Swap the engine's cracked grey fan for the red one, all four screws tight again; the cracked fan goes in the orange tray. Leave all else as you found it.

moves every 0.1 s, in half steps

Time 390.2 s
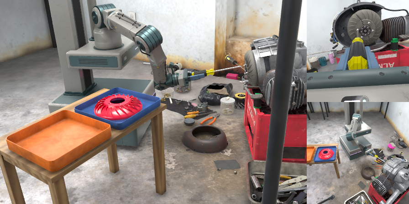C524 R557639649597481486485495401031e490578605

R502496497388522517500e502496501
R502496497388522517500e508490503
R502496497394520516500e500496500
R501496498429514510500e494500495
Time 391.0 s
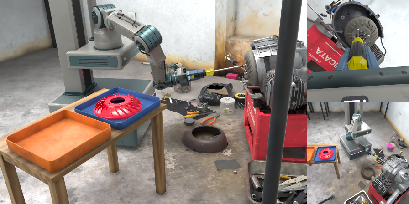C524 R557639648597482486477419446031e489578605

R496500502592482486500
R500500503619478481500e433542468
R500498503623476482500e440538476
R500498503625476483500
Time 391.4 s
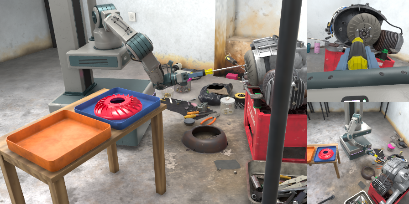C524 R556639649597482485481480404031e478586600

R500498503625476483500
R500498503626476481500
R500498503624476480500
R502498501624476480500
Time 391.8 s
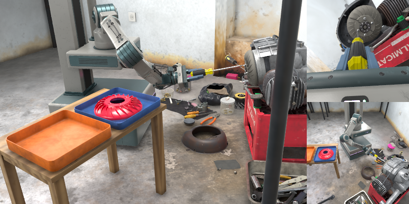C524 R556639650597482485500563422031e467594597

R502498501623476482500e467524497
R500500500623476482500e490508500
R499500502624476480500e497504500
R500500500626476481500e500500500
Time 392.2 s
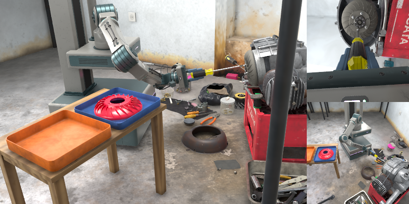C524 R556639650597482485518598498031e462597597

R500498500618478482500e493504499
R503498500585484488500e504498501
R504498498549492492500e517490501
R504500498518496496500
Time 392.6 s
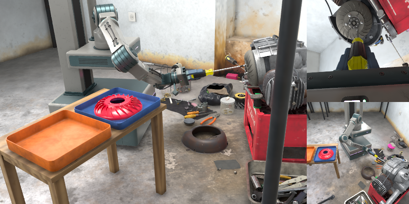C524 R557638650597482485523579557031e463596597

R502500497
R501500496
R501500496500500500500
R499500494
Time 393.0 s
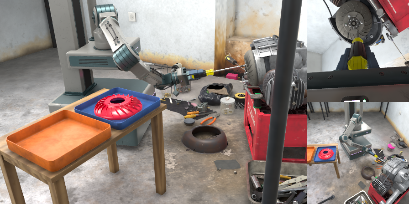C524 R557639649597482486523577559031e464595597

R499502494
R499502494
hold
R503498500
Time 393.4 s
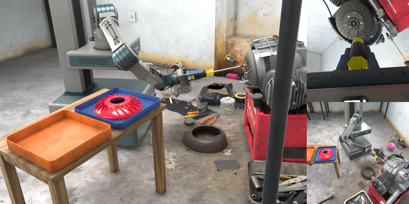C524 R557639649597481487523577559031e464595596

R506496502
R508496503
hold
R503500500
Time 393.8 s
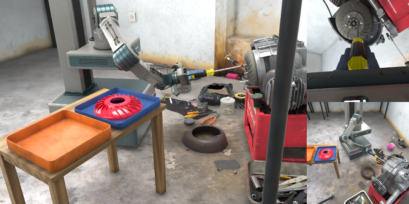C524 R557638649597482486523577559031e464595597

hold
hold
R503500500457510507500
R503500502415518512500
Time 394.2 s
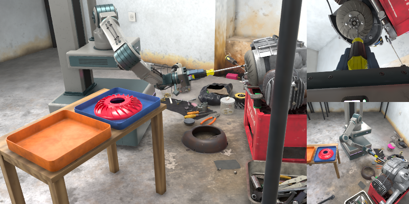C524 R557639649597481486523587543031e466595597

R503500502391522517500
R503500500388522517500
R504502498387522518500e565454517
R504502498387522518500
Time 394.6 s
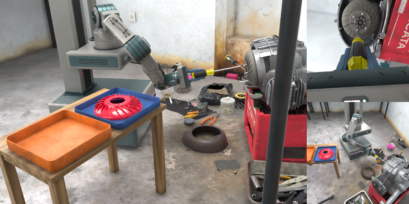C524 R557639650597482486513594467031e477587600

R504502498387522518500
R502502497387522518500
R502500497387522518500e554466529
R502500497387522518500e535476520
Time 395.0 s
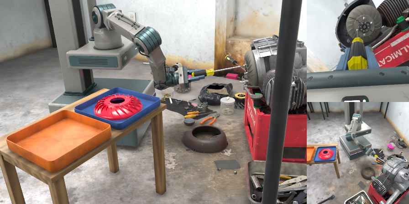C524 R557639649597482485495544410031e489580605

R502500497387522518500e512490507
R502498497387522518500e501492498
R501498496387522518500e494498495
R502498494387522518500e498496499
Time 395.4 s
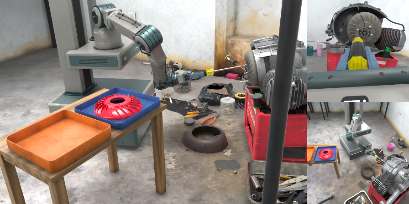C524 R557639649597482486480467408031e490578606

R502498497387522516500e501494498
R502496497394522516500e496494495
R502496497430514512500e492498494
R501496498471506505500
